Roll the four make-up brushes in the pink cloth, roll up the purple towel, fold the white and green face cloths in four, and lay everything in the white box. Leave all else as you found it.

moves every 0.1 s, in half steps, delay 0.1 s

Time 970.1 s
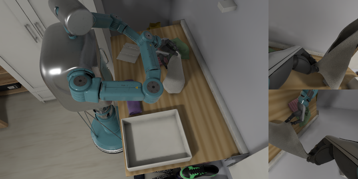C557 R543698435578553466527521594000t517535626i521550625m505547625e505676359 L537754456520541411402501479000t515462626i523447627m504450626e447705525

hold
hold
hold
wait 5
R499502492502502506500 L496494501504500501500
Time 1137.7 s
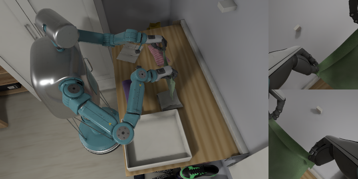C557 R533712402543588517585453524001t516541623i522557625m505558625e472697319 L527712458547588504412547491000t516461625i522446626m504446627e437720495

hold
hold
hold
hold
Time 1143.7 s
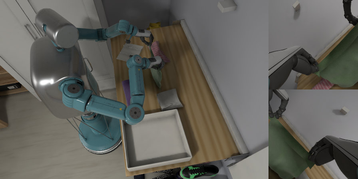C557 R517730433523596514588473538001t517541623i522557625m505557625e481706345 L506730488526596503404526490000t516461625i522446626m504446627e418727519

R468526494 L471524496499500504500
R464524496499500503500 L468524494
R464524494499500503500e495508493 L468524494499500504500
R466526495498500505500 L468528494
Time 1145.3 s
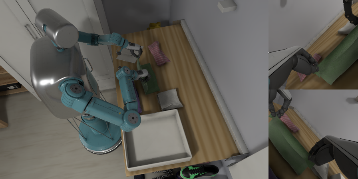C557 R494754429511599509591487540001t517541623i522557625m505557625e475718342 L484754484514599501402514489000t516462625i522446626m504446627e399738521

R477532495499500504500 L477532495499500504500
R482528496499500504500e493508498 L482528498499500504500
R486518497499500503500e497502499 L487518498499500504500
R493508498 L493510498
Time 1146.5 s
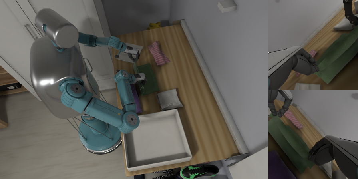C557 R489760428508599508591490540001t517541623i522557625m505557625e473720342 L479760483510599501401510489000t516462625i522446626m504446627e395739521

hold
hold
hold
hold
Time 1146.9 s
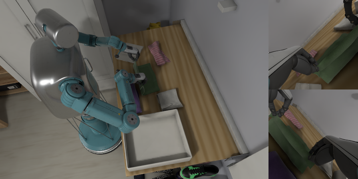C557 R489760429508599508591490540001t517541623i522557625m505557625e473720342 L479760484510599501401510489000t516462625i522446626m504446627e395739522

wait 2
R507502502498502505500 L507502502499498504500
R516504503495504510500 L514504503499496509500
R525506506495506515500 L523508505499496515500
R531510508493508517500 L527510505499494520500
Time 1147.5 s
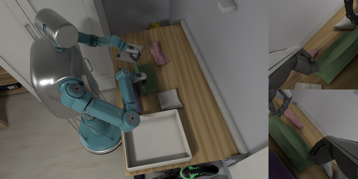C557 R492761429502600505592496538001t516541623i522557625m505557625e474720344 L482761484504600500401504487000t516462625i522447626m504446627e399739520

R532512508492508520500 L527512505499494522500
R530514506492506520500 L527514505497494520500
R529516504493506517500 L527516503496496518500
R527520505495506517500 L527518503496496518500
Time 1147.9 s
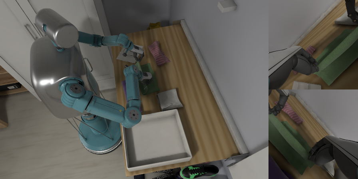C557 R498764430487599499594513533001t516541623i522556625m505557625e476719349 L488764485488599498402488483000t516462625i522447626m504446627e408737516

R527524505495506517500 L525524504498496518500
R525526504493504517500 L523526505498496518500
R522526503493504517500 L521526505498496518500
R520526503495504517500 L518526504497498516500
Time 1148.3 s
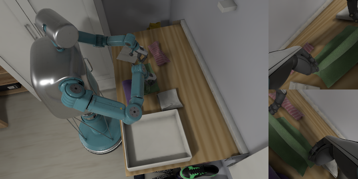C557 R502769431476597496592524529001t516540623i522556625m505557624e477719353 L491769486476597496405476481000t516462625i522447626m504446626e415734512

R518528504497504516500 L516528503497498516500
R516528503497504516500 L514528503497498516500
R511526502496504512500 L511526502497498514500
R509518501497502510500 L509518501497498510500
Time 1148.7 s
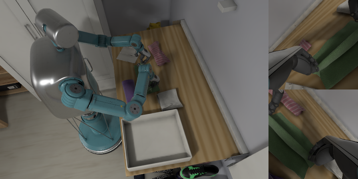C557 R505774432465593494590535526001t516540623i522556624m505557624e477719358 L494774486465594493409465481000t516462625i522447626m504447626e420732509

R504510501 L504510501
hold
hold
hold
hold
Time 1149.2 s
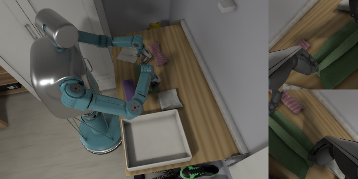C557 R506776432463593494589537526001t516540623i522556624m505557624e477719359 L494776486464593492409463480000t516462625i522447626m504447626e421732508

R504500499499500503500 L508500504499500504500
R506502500498500507500 L514500503498500507500
L513500502
L505502502501500502500
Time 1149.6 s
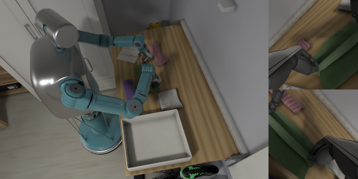C557 R506776432460591493588540525001t516540623i522556624m505557624e477719360 L496776487461592491411460481000t516462625i522447626m504447626e424730507

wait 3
R500500500
Ri498487495
Rt500510496i499494498m500500499 Lt501484494i498509496m500502497
Rt499492500i500508500m499511500 Lt500504498i499491499m500488499
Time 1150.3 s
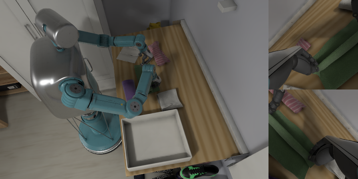C557 R506776432460591493588540525001t516540623i520557625m505557624e477719360 L496776487461592492411460480001t516462625i522447626m504446626e424730507

Rt499480501i501518501m500516501 Lt499518499i499481500m500482499
Rt499477501i500519501m500517501 Lt500522500i500479499m500484499
Rt500483501m500510501 Li500483500m500487500
Rt500493500i500504500 Lt500508500i500493499
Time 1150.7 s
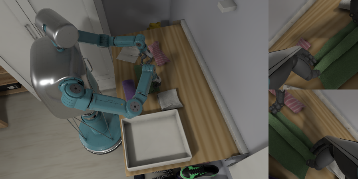C557 R506776432460591493588540525040t515520624i521575626m504574625e477719360 L496776487461592492411460480038t515480624i521426626m504428625e424730507

Lt500502500m500497500
Li500501500m500499500
hold
Lt500499500
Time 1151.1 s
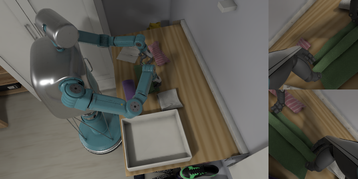C557 R506776432460591493588540525042t515518624i521575625m504575625e477719360 L496776487461592492411460480043t515482624i521425625m504425625e424730507

hold
hold
hold
hold
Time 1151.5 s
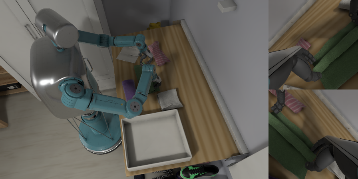C557 R506776432460591493588540525042t515518624i521575625m504575625e477719360 L496776487461592492411460480042t515482624i521425625m504425625e424730507

hold
hold
hold
hold
hold
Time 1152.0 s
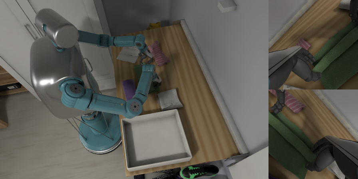C557 R506776432460591493588540525042t515518624i521575625m504575625e477719360 L496776487461592492411460480042t515482624i521425625m504425625e424730507

hold
hold
hold
hold
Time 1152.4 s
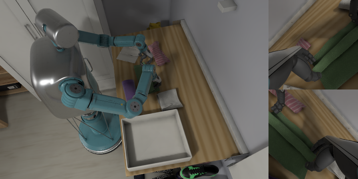C557 R506776432460591493588540525042t515518624i521575625m504575625e477719360 L496776487461592492411460480042t515482624i521425625m504425625e424730507

hold
hold
hold
hold
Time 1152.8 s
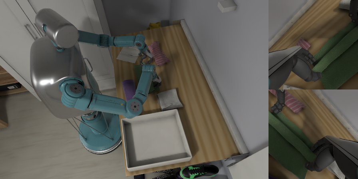C557 R506776432460591493588540525042t515518624i521575625m504575625e477719360 L496776487461592492411460480042t515482624i521425625m504425625e424730507

hold
hold
hold
hold
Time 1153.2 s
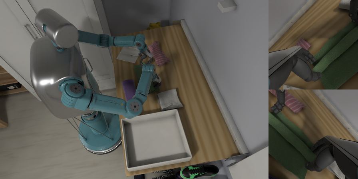C557 R506776432460591493588540525042t515518624i521575625m504575625e477719360 L496776487461592492411460480042t515482624i521425625m504425625e424730507

hold
hold
hold
hold
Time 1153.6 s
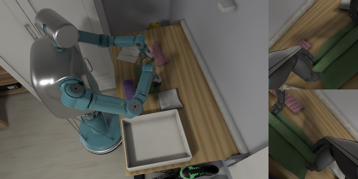C557 R506776432460591493588540525042t515518624i521575625m504575625e477719360 L496776487461592492411460480042t515482624i521425625m504425625e424730507

hold
hold
hold
hold
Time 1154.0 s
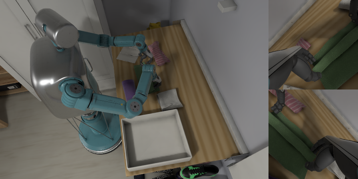C557 R506776432460591493588540525042t515518624i521575625m504575625e477719360 L496776487461592492411460480042t515482624i521425625m504425625e424730507

hold
hold
hold
hold
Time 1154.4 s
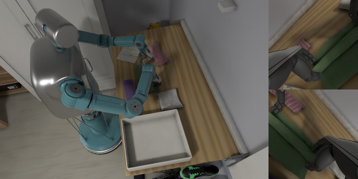C557 R506776432460591493588540525042t515518624i521575625m504575625e477719360 L496776487461592492411460480042t515482624i521425625m504425625e424730507

hold
hold
hold
hold
